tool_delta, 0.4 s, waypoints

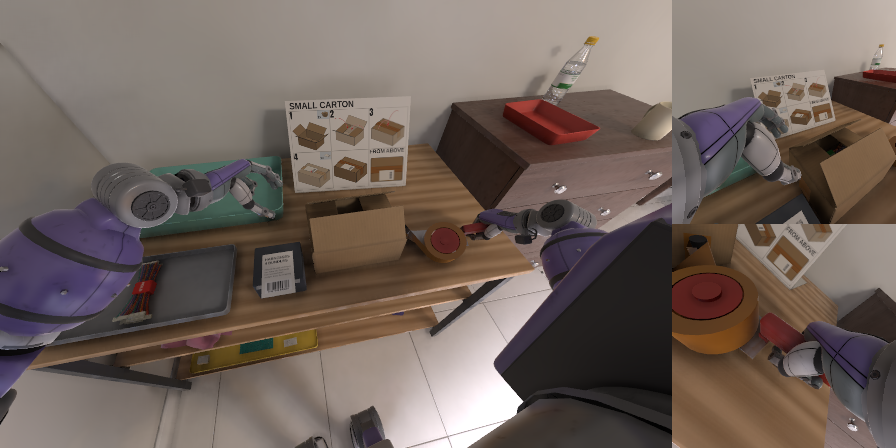R 429 547 400, 0 100 0, -33 0 94, 0, tips 42 67 105, 19 37 84, 5 33 73, -9 29 69. L -136 328 348, 56 81 16, -2 21 -98, 60, tips 15 -9 125, 24 -85 125, 6 -85 125, -10 -40 66. Base. Head -22 50. Camera 566, 0 77 64, 100 0 0

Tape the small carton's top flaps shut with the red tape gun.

R493499436500501500500t500504497i499498498m500501496r500501497 L500500500500500500499t500500500i500500500m500500500r500500500 B500500500
